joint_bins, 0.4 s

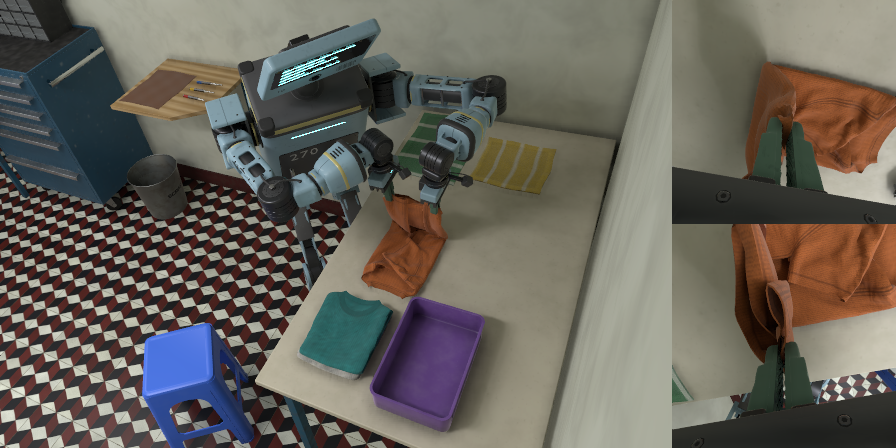R joints 111 -7 -81 97 -94 92 -119, 345 143 968, -2 12 -99, 68 -73 -10, 4. L joints 124 49 -96 110 -79 94 103, 453 241 968, -13 3 -99, 68 -73 -11, 7. Torso joints 414. Base. Camera 1528 -251 2118, -70 13 -70, 31 94 -13

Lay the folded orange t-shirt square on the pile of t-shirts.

120 144 124 130 124 122 114 14 120 108 125 109 123 124 128 16 128 128 128 128
